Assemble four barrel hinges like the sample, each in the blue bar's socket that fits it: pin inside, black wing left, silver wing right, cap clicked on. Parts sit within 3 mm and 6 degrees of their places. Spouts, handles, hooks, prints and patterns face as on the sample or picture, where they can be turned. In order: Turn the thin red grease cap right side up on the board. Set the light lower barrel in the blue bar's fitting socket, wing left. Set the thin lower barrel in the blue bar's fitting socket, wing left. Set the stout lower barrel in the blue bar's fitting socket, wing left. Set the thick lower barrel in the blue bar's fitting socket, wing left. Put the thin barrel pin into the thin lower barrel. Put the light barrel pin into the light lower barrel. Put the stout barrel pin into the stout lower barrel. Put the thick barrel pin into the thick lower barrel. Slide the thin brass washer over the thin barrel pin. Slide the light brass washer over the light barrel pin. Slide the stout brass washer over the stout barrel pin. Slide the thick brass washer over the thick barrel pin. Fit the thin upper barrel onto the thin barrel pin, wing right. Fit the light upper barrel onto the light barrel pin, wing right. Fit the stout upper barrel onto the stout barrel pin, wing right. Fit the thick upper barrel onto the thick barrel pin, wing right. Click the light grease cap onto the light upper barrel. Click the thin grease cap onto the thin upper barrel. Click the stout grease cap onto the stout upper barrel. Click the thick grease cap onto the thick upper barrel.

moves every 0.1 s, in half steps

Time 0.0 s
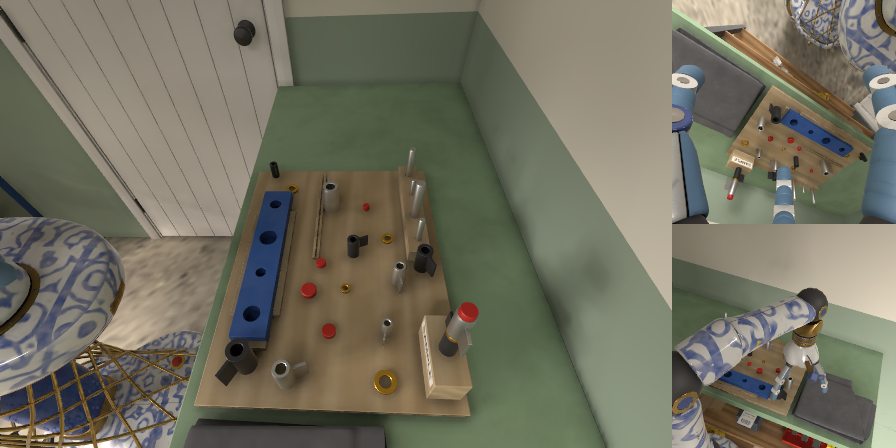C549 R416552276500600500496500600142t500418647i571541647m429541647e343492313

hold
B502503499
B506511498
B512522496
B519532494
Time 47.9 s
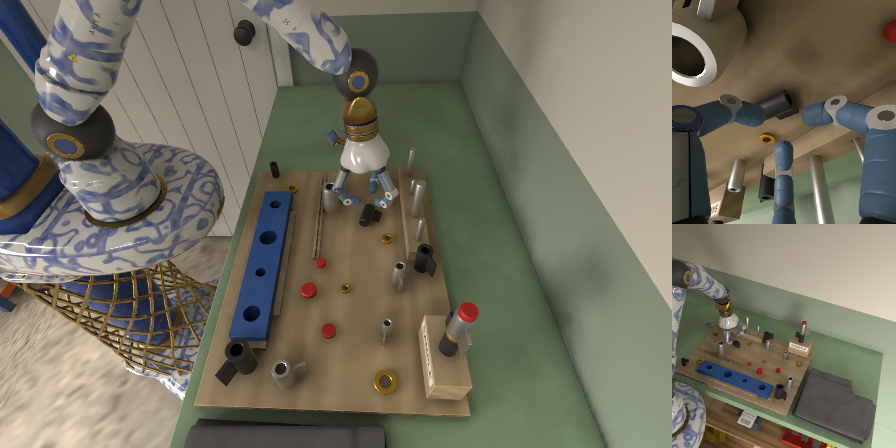C549 R512625375511598487597491521036t500474633i522513633m478513632e441512384

R500510500
R500520500i500500499
R500528500
R499532498
R499530498
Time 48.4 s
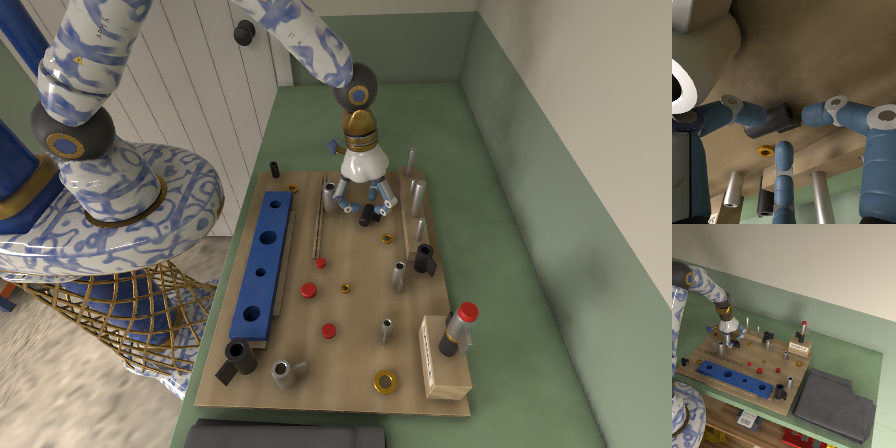C549 R512631374511598486598492521035t500474633i522513632m478513632e444514385

R500526500
R500518500
hold
hold
hold
Rt500504500i496498500m503498500
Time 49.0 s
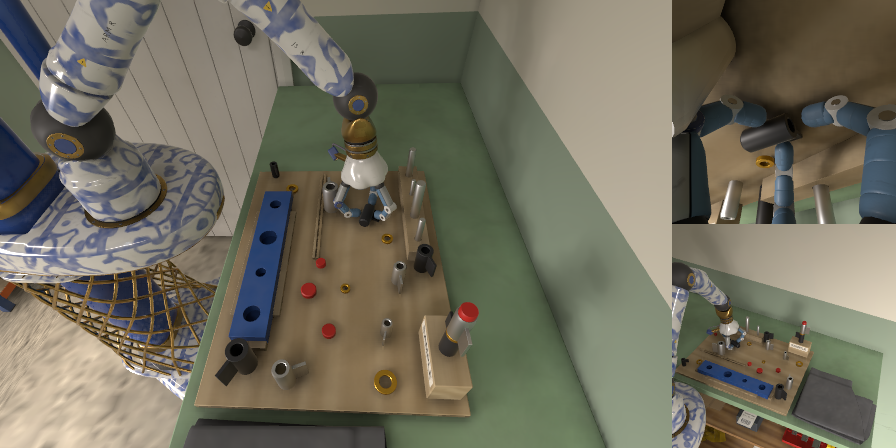C549 R512634374512598487597491521036t500474633i522513632m478513632e446516385

Rt500505500m504498500
Rm504497500
Rt500503500i496498500m504497500
Rt500498500i496498500m504497500
Rm504497500
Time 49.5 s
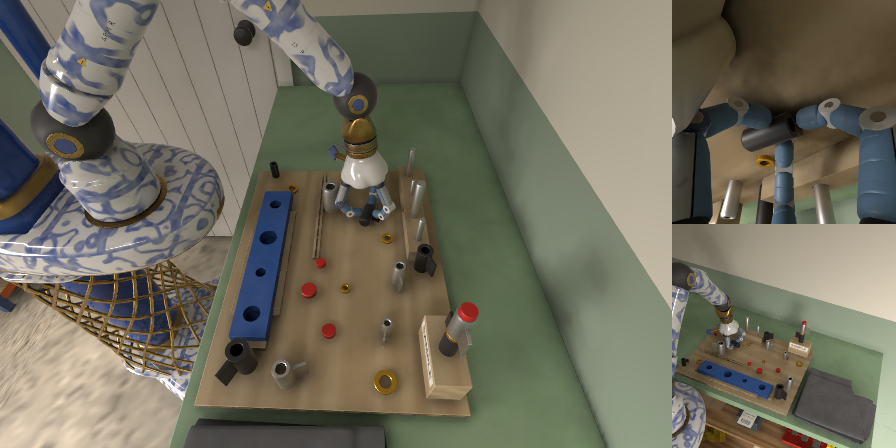C549 R512634374512598486597491521026t500479633i517510632m482511633e445516385

Ri496498500m504497500
Ri496498500m504497500
Ri496498500m504497500
Ri496498500m504497500
Ri501500500m505497500
Ri501500500
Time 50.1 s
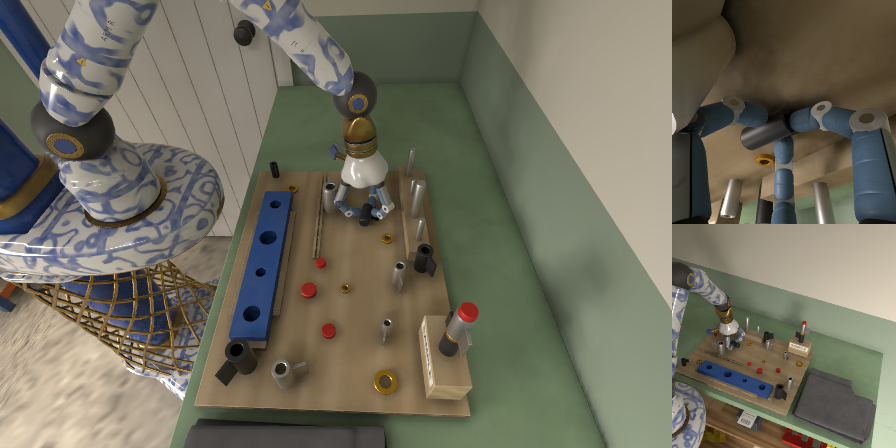C549 R512633374512598486597491521021t500475633i513507633m486508633e445516385

Rm505497500
Rt500505498i496498498m502498498
Rt500508497i492496495m506496496
Rt500511495i488494492m509494493
Rm510493493
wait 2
R500496500
R500490500
R500486500t500508495i492495494m508493494
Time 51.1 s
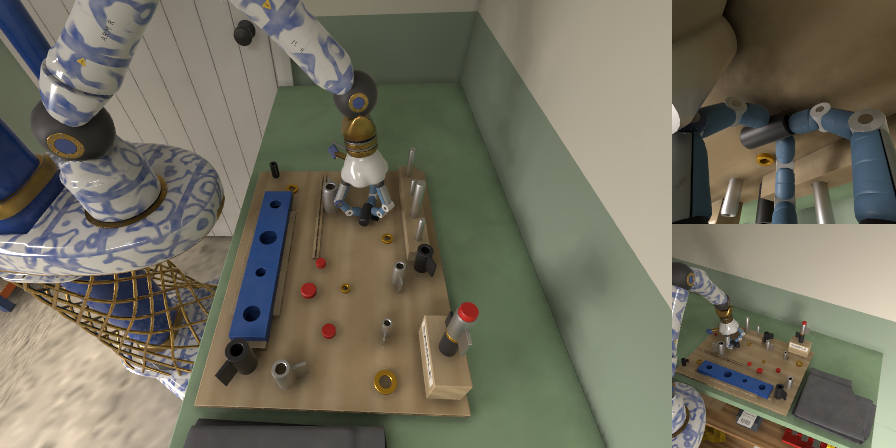C549 R512633375511598486597492521018t500477633i510507632m487509632e445516385

R500486500i495496496m507493495
R500490500i496496497
Rt500507496
Rt500508495i495495496m508492493
Rt500509495i494495496m509491493
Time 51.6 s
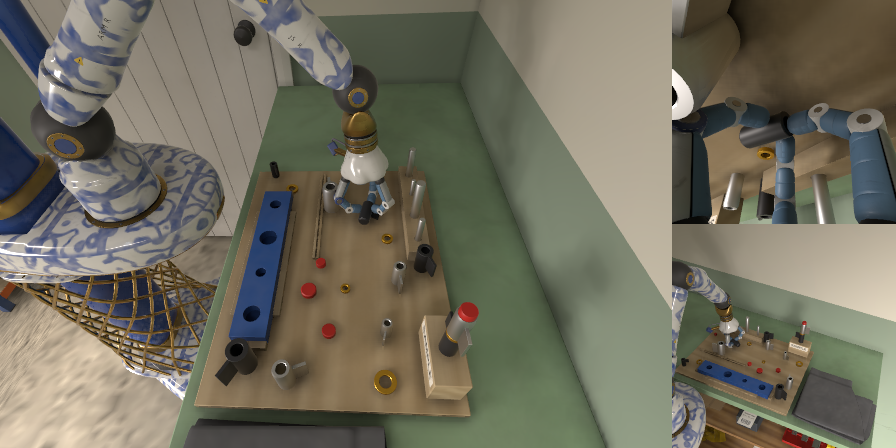C549 R512631375512598487597491521018t500477633i510506631m487509633e444515384

R500496500t500510494i493495495m510490491
R496480498501500502500
R488460493
R470440484503500505500i494496496
R449428474507502507500
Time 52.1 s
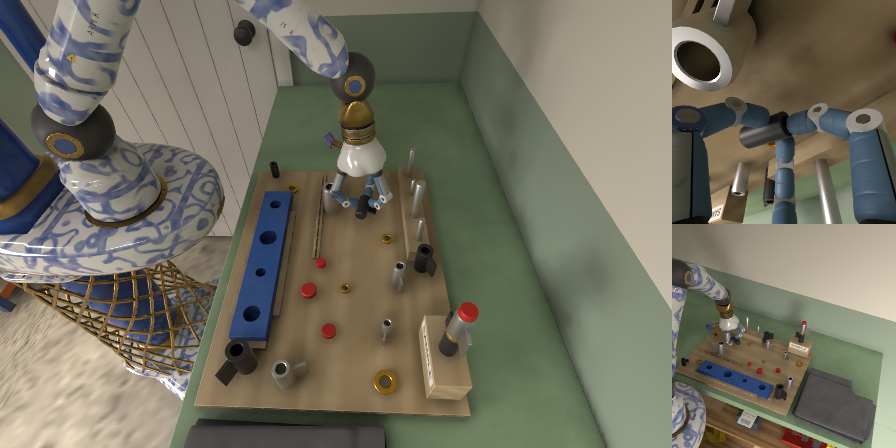C549 R509624373510599488598493521017t500477633i510506631m487509633e439510382

R435428466511500509500
R425432463511500509500
R421436461509500511500
R424444461509500511500m509489491
R440464470508500509500
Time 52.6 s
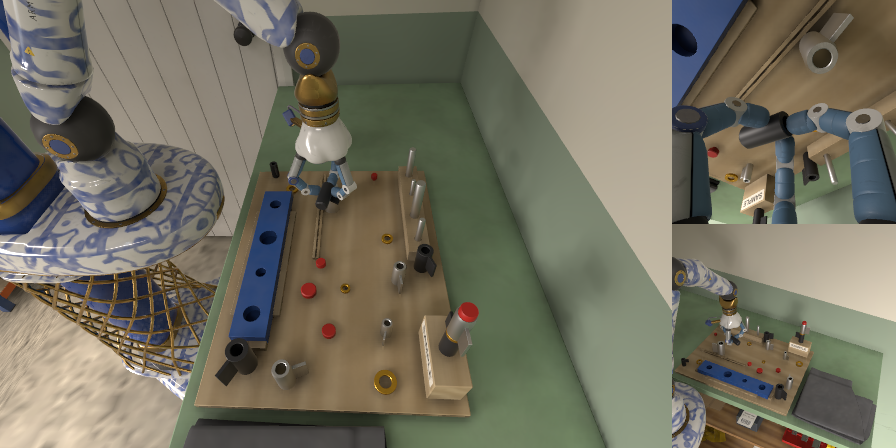C549 R490607364503600497598498520017t500477633i510506631m487509633e421499374

R460484479507500507500
R478494488
Ri495497497
hold
hold
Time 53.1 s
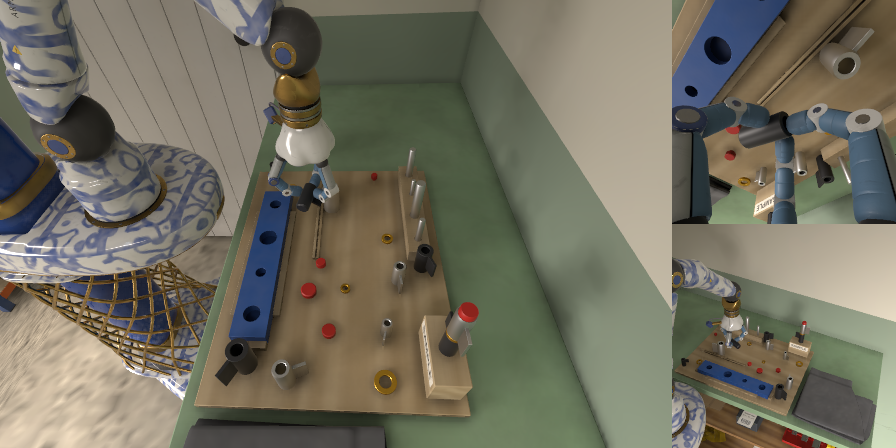C549 R484604361500600500598500520017t500477633i510506632m487509633e417498373

R497492502
R492484506503500501500
R486486512509500499500
R481492515517498496500i496497498
R478498514524496496500
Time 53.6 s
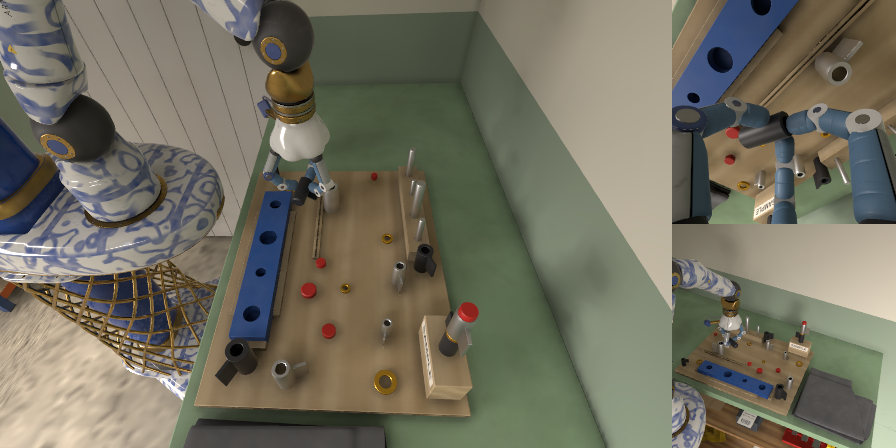C549 R482602364501600506598498520017t500477633i510506632m487509633e414496372

R477500513531496496500
R477504513537496495500
R480504513538496492500
R480506513538496492500t500510493i497498498m509488490
R478506514538496492500
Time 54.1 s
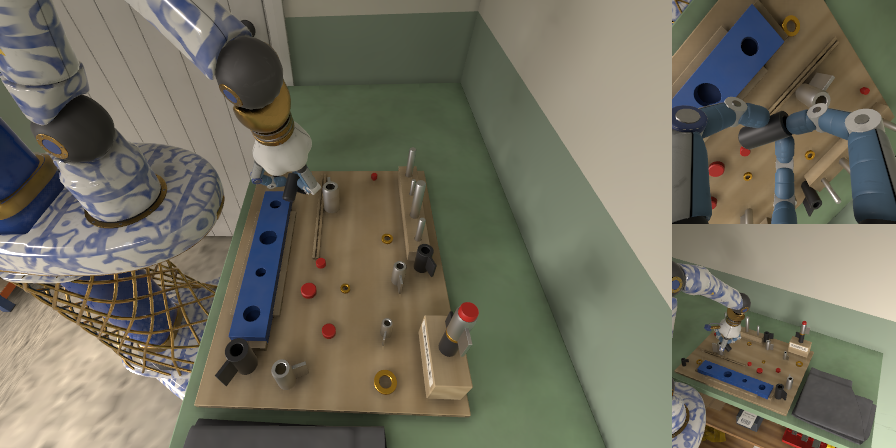C549 R476603368505593537597486521017t500477633i509506632m487509633e412496367

R479508512538496492500
R477508513538496492500
R480508513538496492500
R480508513538496492500
R480510513538496492500
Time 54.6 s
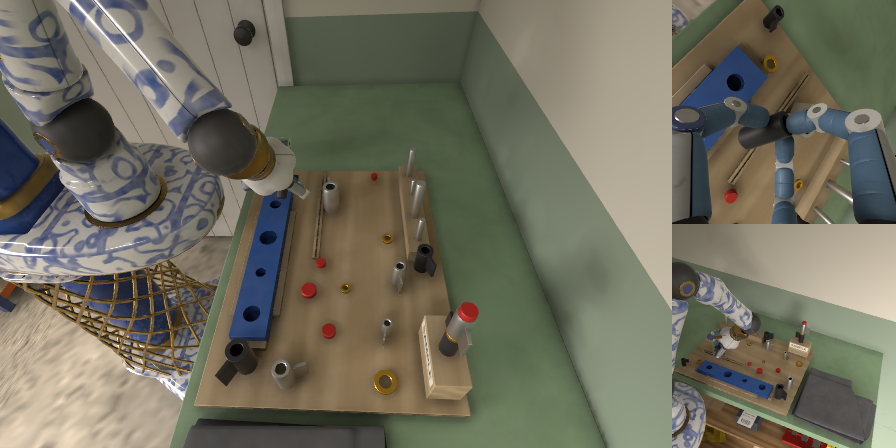C549 R471605373510574566594472517017t500477633i509506632m487509633e417499360

R478512514538498492500i498499499
R478512514537498490500
R480514513537496490500
R480518513537496490500e548544449
R482520512537498490500e550550448
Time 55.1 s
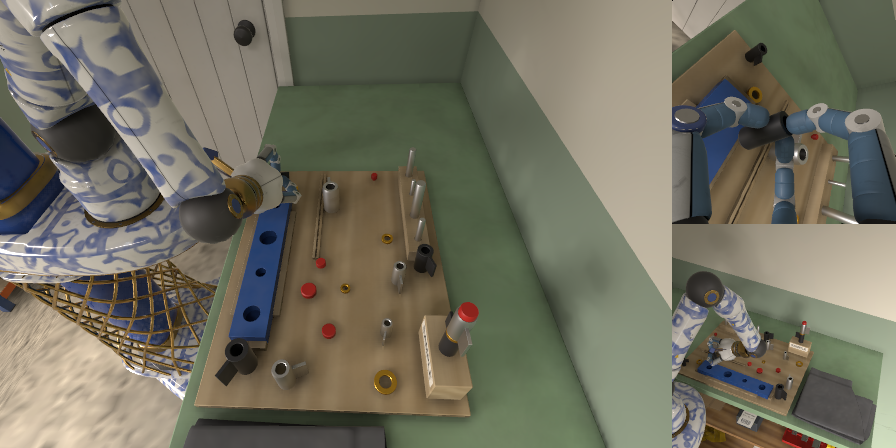C549 R466608377513547587591460508017t500477633i509506632m487509633e427507348

R483520511532500491500
R486520512526498492500
R489524509518498495500
R492522506511500498500
R495514503504500499500
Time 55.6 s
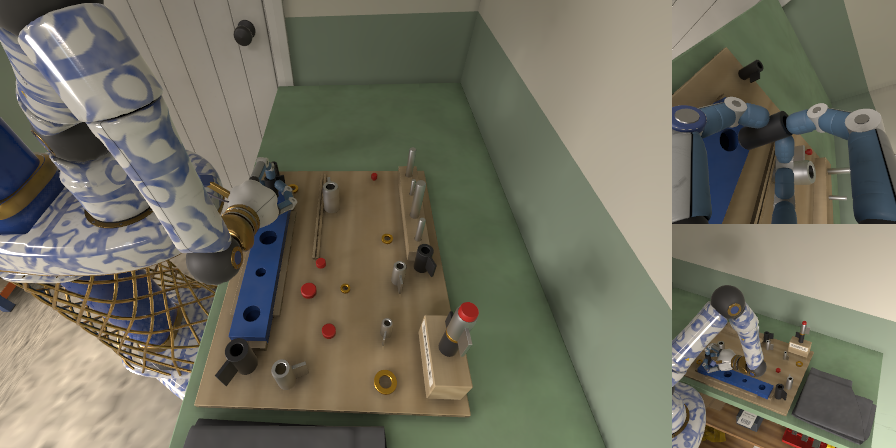C549 R463613380515527595589454499017t500477633i509506632m487509633e436518337

hold
R500500500
hold
R499502498
R501514497506500501500
R501526497511500502500
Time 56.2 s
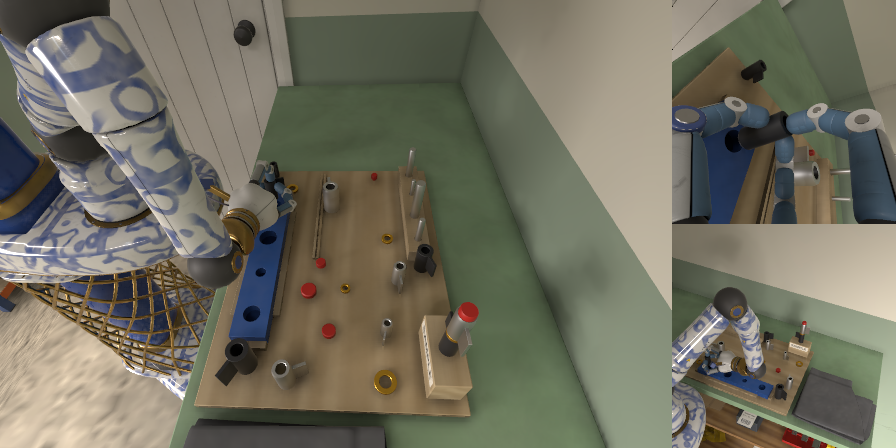C549 R462615380514525596589454499017t500477633i509506632m487509633e437521335

R501528497510500501500
R500522500
R500522500
R500524500
R500516500
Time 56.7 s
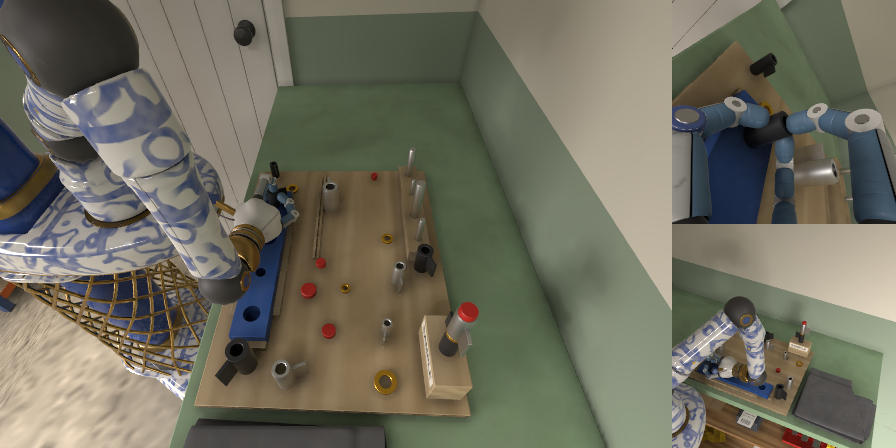C549 R463621380514521597589454497017t500477633i510506632m487509633e442529331

hold
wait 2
Rt500505497i499500500m505494495
Rt500500501i499500500m501500500
Rt500499500i501501500m499500500
Rt500498500i502501500m498501500
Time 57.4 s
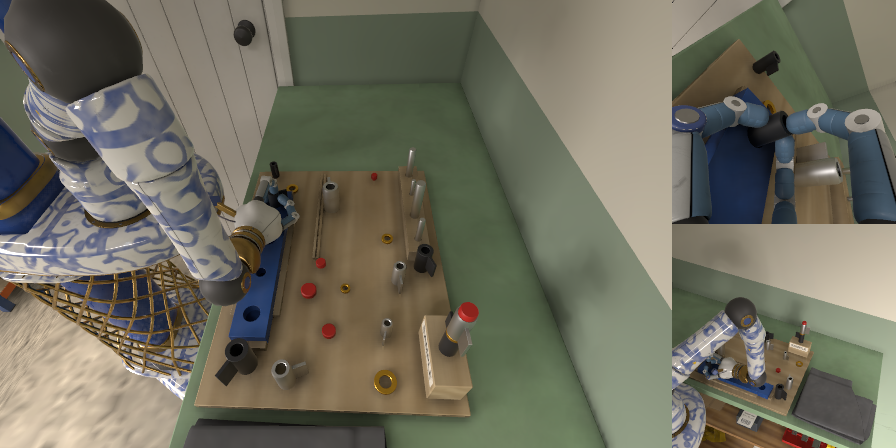C549 R463622380514521597589454497018t500476634i509506632m486509633e442529330

Rt500497499i503501500m498501500
R500500500i503502500m497502500
Rt500493500i511506500m492505500
Rt500496500i512507500m492504500
Rt500499500
